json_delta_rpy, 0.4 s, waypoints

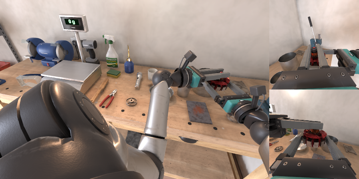R 538 282 263, 42 91 1, 91 -42 1, 78. L 540 274 308, 94 -33 1, -33 -94 1, 20. Camera 55 75 551, 40 69 -61, 86 -51 0

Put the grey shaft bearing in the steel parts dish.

{"right": {"position": {"x": -0.5, "y": -0.9, "z": 4.8}, "rotation": {"roll": 0.4, "pitch": -0.2, "yaw": 0.1}, "grip": 0.85}, "left": {"position": {"x": 0.0, "y": 0.1, "z": 13.6}, "rotation": {"roll": 0.0, "pitch": 0.3, "yaw": 0.0}, "grip": 0.00}}
